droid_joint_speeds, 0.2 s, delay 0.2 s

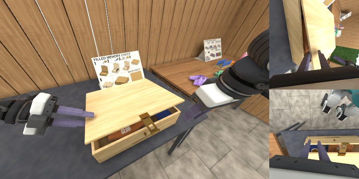R joints 108 61 -81 133 -78 94 58, 358 -207 1011, 23 7 -97, -27 96 0, 30. L joints 94 93 -97 130 -51 47 -130, 370 188 974, 25 -78 -58, 39 -46 79, 34. Torso joints 314. Base. Head 0 38. Camera 156 0 1296, 79 0 -62, 0 -100 0

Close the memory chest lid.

[0.00, 0.00, 0.00, 0.00, 0.00, 0.00, 0.00, 0.77, -0.08, -0.02, -0.02, 0.13, -0.39, -0.09, 0.13, 0.74, 0.000, 0.000, 0.000, 0.00, 0.00, 0.00]
